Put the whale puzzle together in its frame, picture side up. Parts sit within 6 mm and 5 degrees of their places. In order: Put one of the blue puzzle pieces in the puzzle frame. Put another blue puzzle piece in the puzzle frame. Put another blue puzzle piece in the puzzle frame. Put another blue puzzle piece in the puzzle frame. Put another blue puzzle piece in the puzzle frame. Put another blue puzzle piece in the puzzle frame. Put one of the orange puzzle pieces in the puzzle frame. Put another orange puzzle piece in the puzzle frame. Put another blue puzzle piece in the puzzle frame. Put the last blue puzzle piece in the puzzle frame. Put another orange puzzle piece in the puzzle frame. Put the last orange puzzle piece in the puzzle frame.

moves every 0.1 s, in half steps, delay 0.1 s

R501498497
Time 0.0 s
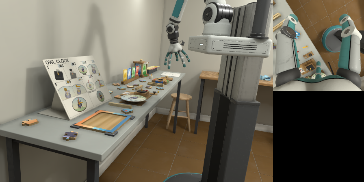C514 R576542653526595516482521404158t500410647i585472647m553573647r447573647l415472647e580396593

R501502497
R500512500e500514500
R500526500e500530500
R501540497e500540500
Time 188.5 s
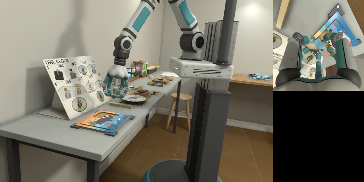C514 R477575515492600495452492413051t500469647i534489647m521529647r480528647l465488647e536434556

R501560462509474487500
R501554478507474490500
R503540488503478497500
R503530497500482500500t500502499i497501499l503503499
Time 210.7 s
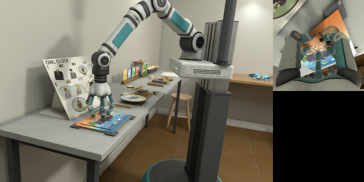C514 R462589502500600499590500457058t500463647i534489647m522530647r478530647l465489647e522454545

R509424533489566509500
R511422554484572514500
R514432570481572515500
R518450584477572517500
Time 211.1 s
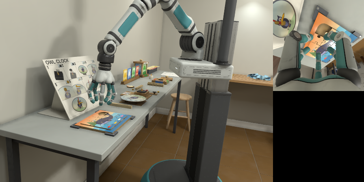C514 R463574510489599493559501420059t500463646i536488647m522530647r478530647l464489647e532437556

R520470592476572515500
R520484597478570510500
R518492597480570505500
R518498597483570501500
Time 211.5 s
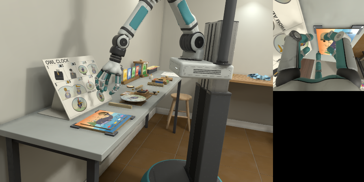C514 R466568530473595486510488401059t500463646i536488647m522530647r478530647l464489647e540427568

R519500597485568496500
R517498596487568491500
R517498596486570489500
R518500597487570491500
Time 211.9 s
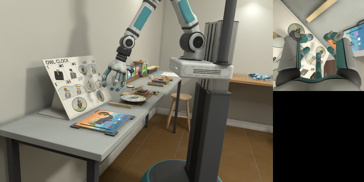C514 R470568550471595490459478411059t500463646i536488647m522530647r478530647l464489647e543424576

R518500597488570492500
R518500597489570494500
R518500597489570494500
R517498596488570497500
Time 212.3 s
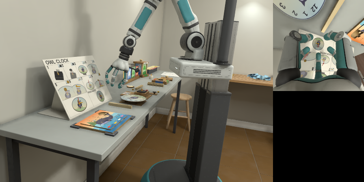C514 R473568571472596495419474447059t500463646i536488647m522530647r478530647l464489647e545422583

R518498597488570499500
R518498597488570499500
R518498597487570499500
R518498597487570501500
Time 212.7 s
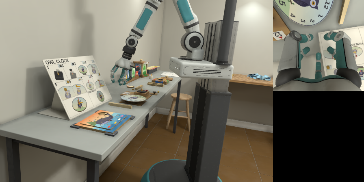C514 R477568592473596501404473498059t500463646i536488647m522530647r478530647l464489647e547421591

R518498597489570500500
R517500596490570502500
R518500597488570503500
R519500597488570503500
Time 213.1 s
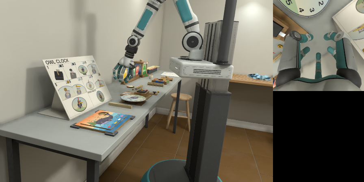C514 R480568612473596506417474549059t500463646i536488647m522530647r478530647l464489647e548421598

R519498597488570503500
R517498596489570505500
R517498596489570505500
R519498597490570507500
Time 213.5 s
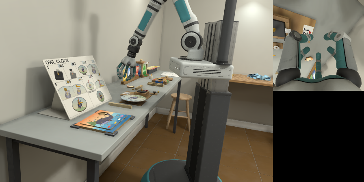C514 R484568633474596511455478587059t500463646i536488647m522530647r478530647l464489647e549422605

R518498597491570509500
R517498596490570507500
R517500596489570505500
R519502595486570502500
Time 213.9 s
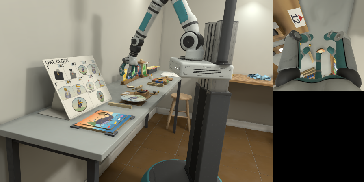C514 R488568657477596516513487598059t500463646i536488647m522530647r478530647l464489647e549424613

R517506596484572498500
R515520592479572492500
R514538584476572487500
R512552569478572486500
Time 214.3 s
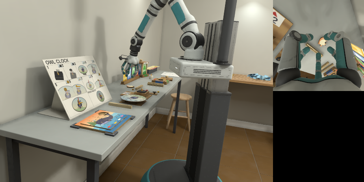C514 R491572674488599511556498583059t500463646i536488647m522530647r478530647l464489647e544432626

R508560551482572489500
R506558532487572491500
R504550518491570495500
R501538508497560497500
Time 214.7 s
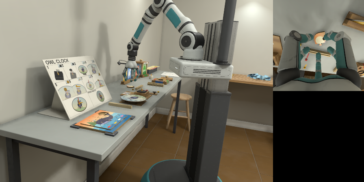C514 R493586684500600500593500536059t500463646i536488647m522530647r478530647l464489647e537444637

R502526504500546500500
R502516499500526500500
R502508499
R502504499
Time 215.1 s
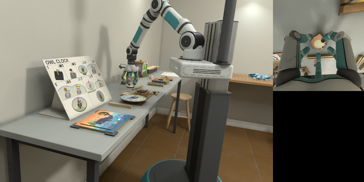C514 R493590685500600499599500514059t500463646i536488647m522530647r478530647l464489647e535447640

hold
hold
hold
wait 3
R502498495
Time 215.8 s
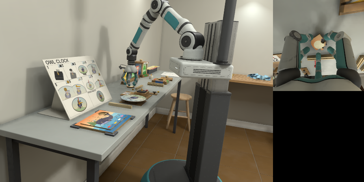C514 R493591685500600499599500515059t500463646i536488647m522530647r478530647l464489647e535448640

hold
hold
hold
R504504498501502502500
R505510498501504502500
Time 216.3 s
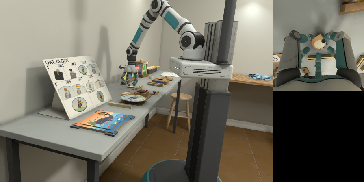C514 R493591685500600500599500514059t500463646i536488647m522530647r478530647l464489647e535448640

R505514496500504500500
R501514497
R502510499
R502506499
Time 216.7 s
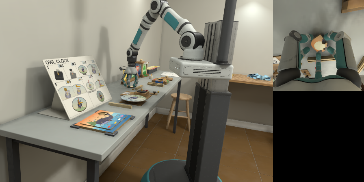C514 R493594684500600499599500513059t500463646i536488647m522530647r478530647l464489647e534449641

hold
R502500499
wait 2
Rt500501500i498501500m499499500r502498500l502500500
Rt500505500i495502500m497496500r504496500l505501500
hold
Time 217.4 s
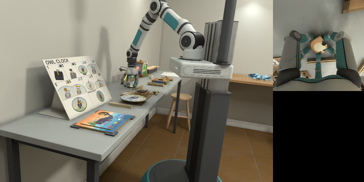C514 R493595684500600500599500513058t500463646i535489647m522530647r478529647l465489647e534450641

Rt500505500i495501500m497496500r503496500l505502500
Rt500499500i495501500m497496500r503495500l505502500
Rt500499500i499500500m500500499r500499500l505502500
Rl505502500
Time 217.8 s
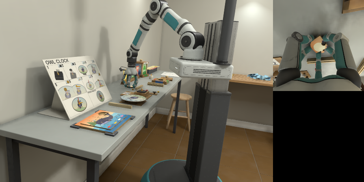C514 R493595684500600500599500513050t500465647i531490647m519527647r481526647l471491647e534450641

Rt500504499i496501499m498497499r502497499l503501499
Ri495502498m497496499r503496498l503501498
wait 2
R501478497500484500500i496501499
R501454493502466499500r501497499
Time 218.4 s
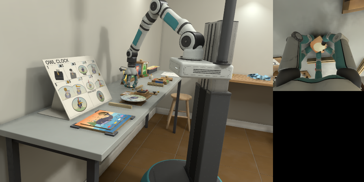C514 R493595684500600500599500514048t500466647i531490647m518526646r482525647l471491647e535449640

R498428481503452503500
R498414466507444506500
R496410447513440509500
R491420427517438512500
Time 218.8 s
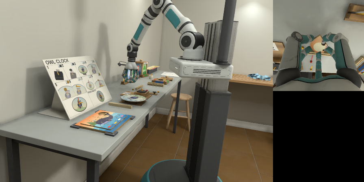C514 R492579680497600504587501549048t500466647i531490647m518526646r482525647l471491647e541435629

R487444409519438513500m499496499r500497499
R486468397519438513500
R486484392518438511500
R485492393515440509500
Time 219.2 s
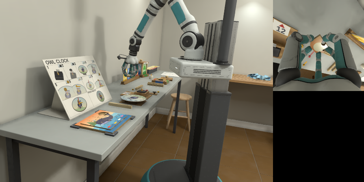C514 R489569660483598513555498584049t500466647i531490647m518526646r482525646l471491647e548424613

R485498393511440504500
R484498393508440499500
R484498393507440497500
R483498394507440497500
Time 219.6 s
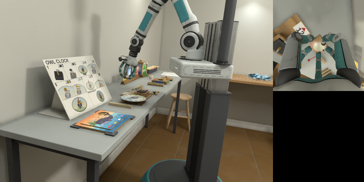C514 R485568633475596512507490599048t500466647i531490647m518526646r482525646l471491647e549421604

R483500394507440497500
R482500392507440497500
R482500392507438497500
R482498392508438499500
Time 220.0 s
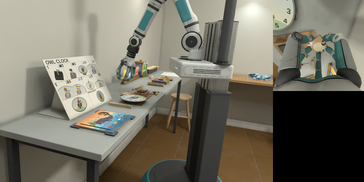C514 R481568613473596507467484593048t500466647i531490647m518526646r482525646l471491647e549421596

R483498394506440499500i495500498l502501499
R483498394506440499500
R482500392506440499500
R482500392507440501500
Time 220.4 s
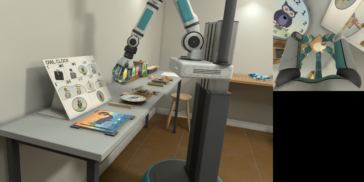C514 R477568590472596501429479568048t500466647i530490647m518526646r482525646l471490647e547421588

R482498392507440501500
R482496392508440503500
R483498394509440505500
R483498394509438505500
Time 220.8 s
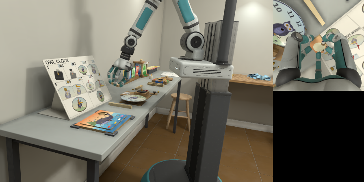C514 R473568566472596495408474528048t500466647i530490647m518526646r482525646l471490647e545423579

R483498394509438505500
R483500394510440502500
R483500394511440495500
R483502394513440490500
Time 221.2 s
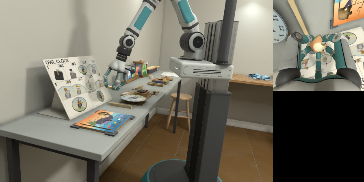C514 R469568542474596490406472482048t500466647i530490647m518526646r482525646l471490647e540426570

R482514396515440484500
R482528403518438481500
R485546419518438481500
R489558437515438484500
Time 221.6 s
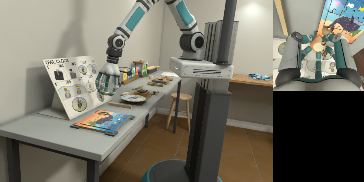C514 R465573520490599494422489439048t500466647i530490647m518526646r482525646l471490647e530438557

R493562459510438489500
R496554477505440491500
R500542489503450497500
R501530497500460500500
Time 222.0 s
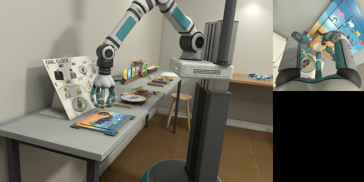C514 R464586512500600500456500410048t500466647i530490647m518526646r482525646l471490647e523450550

R502518499500478500500
R501508502
R501502502498500501500
hold
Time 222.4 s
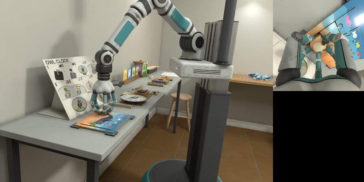C514 R464590511500600500469500405048t500466647i530490647m518526646r482525646l471490647e522452549

hold
R503498501
hold
hold
R501498502
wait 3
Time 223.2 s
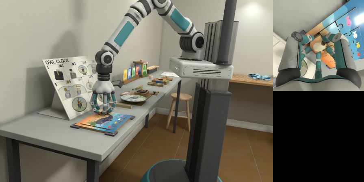C514 R464590512500600500469500405048t500466647i530490647m518526646r482525646l471490647e522452549

hold
hold
R502498505
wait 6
R501500502500498500500
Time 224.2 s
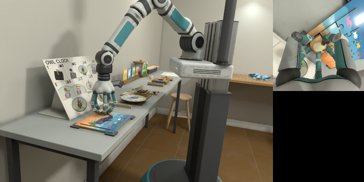C514 R464590512500600500469500405048t500466647i530490647m518526646r482525646l471490647e522452549

R503502501
R503502501
R503502501
hold
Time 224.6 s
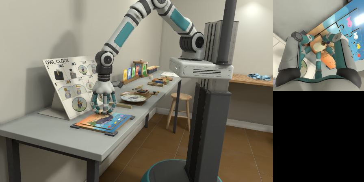C514 R464591512500600500469500405048t500466647i530490647m518526646r482525646l471490647e521452549

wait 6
Rt500502500i498500500m500498500r500498500l502501500
Rt500499500i499500500m500499500r500499500l501500500
Ri501500500m500501500r500501500l499500500
Rm501501500r499501500
Rt500499500i501500500l498500500
Ri501499500m501501500r499501500
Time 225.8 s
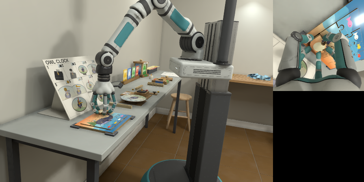C514 R464591512500600500469500405051t500465647i532490647m519527647r481526647l470490647e521452549

Rt500497500i502499500m502502500r498502500l497499500
Rt500498500i503499500r498503500l496498500
Rt500500499m502502500
Rt500501500
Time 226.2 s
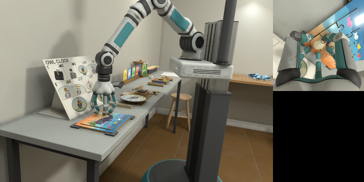C514 R464591512500600500469500405056t500462647i534489647m520529647r479529647l466489647e521452549

Rt500501500l499500500
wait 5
R502480504499502503500t500497500i503499500m502502500r498503500l497499500
R505460506497504503500t500494500i506498500m504505500r496505500l494498500
R512438517496506506500t500492500i508498500m505506500r495507500l492498500
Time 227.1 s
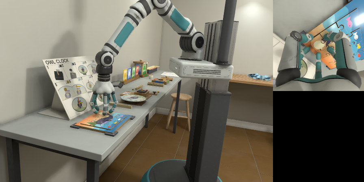C514 R464589512499600499468499405059t500462647i536488647m522531647r478530647l464488647e523449550

R519426529494508511500
R527424545490508518500
R538432560487508519500
R546450573488508521500
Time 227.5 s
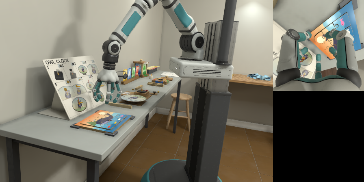C514 R468574519489599494464490407073t500455647i543486647m526536647r474536647l457487647e535433560

R550468581491508519500
R550482583493508514500
R550490581495508509500
R547490575500508504500
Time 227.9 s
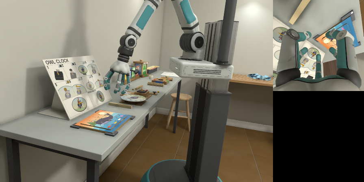C514 R478568536476596488460479411074t500455647i543486647m526536647r473537647l457486647e547423571

R541484567503508501500
R534482555502508499500
R527484545499508498500
R520486535500506500500
